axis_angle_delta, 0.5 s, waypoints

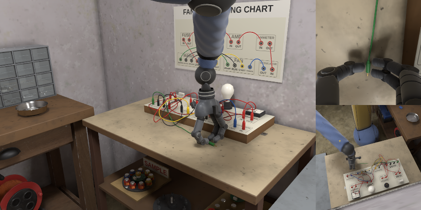R 784 -469 10, -3 -10 -99, 95 -31 0, 14, tips 0 -19 159, 15 17 160, -15 17 160. Base. Camera -93 -909 496, 75 58 -32, 60 -80 -4

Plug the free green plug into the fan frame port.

position: 0.0 0.0 -0.8; rotation: 0.00 -0.57 0.82 0.7; gripper: 0.1; thumb: 0.0 0.8 -0.4; index: 0.0 -0.8 -0.3; middle: 0.0 -0.7 -0.3
base: 0.0 0.0 0.0
